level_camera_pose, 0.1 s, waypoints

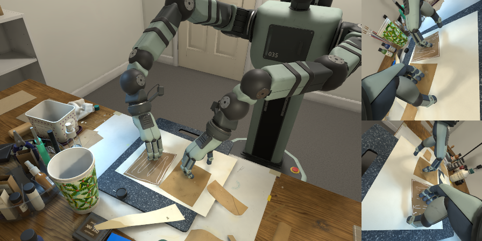R -82 521 553, -7 99 12, 48 14 -86, 53, tips 12 7 105, 18 72 105, 3 74 106, -11 72 102. L 53 523 484, 9 100 4, 91 -9 41, 52, tips 13 -7 105, 18 -71 105, 3 -72 105, -11 -72 102. Camera 1307, 0 60 80, 100 -1 0
R480630388493599512548514414053t500500500i500500500m500500500r500500500 L513631371509600504591491541052t500500500i500500500m500500500r500500500

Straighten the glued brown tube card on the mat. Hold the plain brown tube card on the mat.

R479631389493599512548514413052i499499500m500499500 L513632371509599504591490541052i501499500m499499500
